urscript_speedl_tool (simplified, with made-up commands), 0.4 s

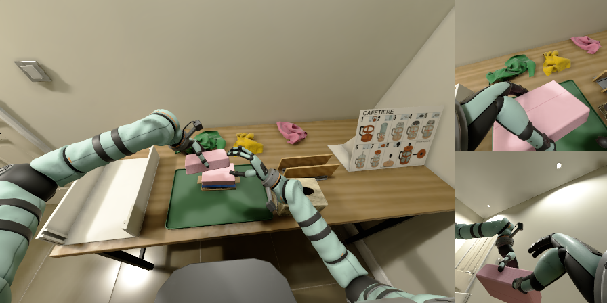R 14 375 304, -95 21 23, -10 -91 41, 54, tips 13 6 104, 18 72 106, 3 72 105. L -75 408 350, 57 78 -25, 21 -43 -88, 81, tips 12 11 102, 17 -90 103, 4 -89 105. Base. Head -4 43. Camera 1444, 0 73 69, 100 0 0

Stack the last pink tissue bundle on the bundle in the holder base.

right: speedl(in_tool([0.007, 0.019, -0.085, 0.00, 0.00, 0.00]), a=5)
right: rq_move(84)
right: set_thumb([0.000, 0.000, 0.000])
right: set_index([0.000, 0.000, 0.000])
right: set_middle([0.000, 0.000, 0.000])
left: speedl(in_tool([0.007, -0.133, 0.142, 0.44, -0.07, 0.61]), a=5)
left: rq_move(29)
left: set_thumb([0.000, 0.000, 0.000])
left: set_index([0.000, 0.000, 0.000])
left: set_middle([0.000, 0.000, 0.000])
set_base([0.000, 0.000, 0.000])
set_head([0.00, 0.00])
